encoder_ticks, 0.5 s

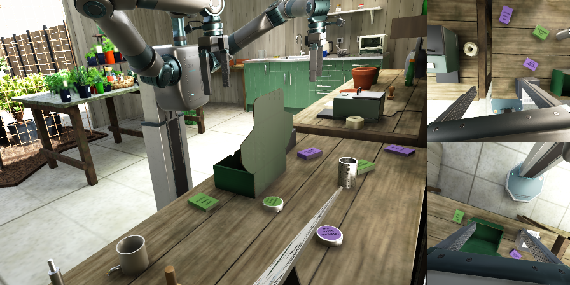R joints -16 127 35 128 -53 80 -129, 403 -326 294, 0 0 -100, 0 100 0, 128. L joints 120 11 -113 73 -57 85 -126, 668 40 270, 0 0 -100, 0 -100 0, 128. Torso joints 684. Base. Camera 859 -1199 449, -46 82 -34, 88 46 -9
1870,3488,2446,3503,1443,2956,578,128,3415,2176,762,2876,1400,3012,614,128,684,0,0,2048

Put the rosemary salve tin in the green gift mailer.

1872,3488,2447,3504,1444,2957,579,128,3417,2177,763,2879,1400,3012,615,128,684,51,-94,1985
